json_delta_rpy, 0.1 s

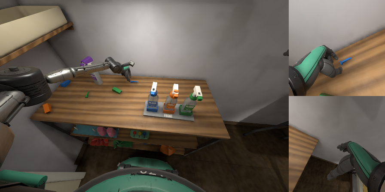R 489 -498 351, 0 0 -100, 99 -17 0, 96, tips 15 -12 123, 21 106 124, 4 106 125, -13 107 122, -28 104 102. L 672 185 57, 2 -21 -98, -100 -6 0, 17, tips 15 -25 123, 15 -70 124, 6 -44 74, -10 -40 66, -22 -39 59. Base. Camera 127 9 544, 62 8 -78, 11 -99 -1

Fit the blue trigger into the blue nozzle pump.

{"left": {"position": {"x": 3.3, "y": 0.9, "z": -2.0}, "rotation": {"roll": -1.3, "pitch": -0.2, "yaw": 0.5}, "grip": 0.06, "thumb": {"thumb_x": 1.2, "thumb_y": -15.6, "thumb_z": -4.0}, "index": {"index_x": 2.2, "index_y": 14.4, "index_z": -4.1}, "middle": {"middle_x": 1.0, "middle_y": 0.0, "middle_z": -1.3}, "ring": {"ring_x": 0.0, "ring_y": 0.8, "ring_z": -1.3}, "little": {"little_x": -1.0, "little_y": 0.0, "little_z": -1.3}}}
